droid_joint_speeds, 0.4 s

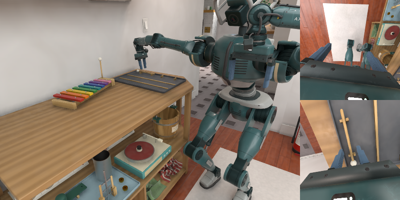R joints 123 72 89 35 55 91 154, 51 -785 63, -3 18 -98, 98 20 1, 40. L joints 135 50 -105 112 124 -98 61, 364 202 250, 0 0 -100, 0 -100 0, 110. Torso joints 262. Base. Camera 1038 483 476, -58 -71 -41, -76 65 -4

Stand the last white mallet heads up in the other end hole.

[-0.05, 0.03, 0.09, -0.02, -0.02, -0.03, 0.04, 0.77, 0.00, 0.00, 0.00, 0.00, 0.00, 0.00, 0.00, 0.00, 0.000, 0.000, 0.000, 0.000]
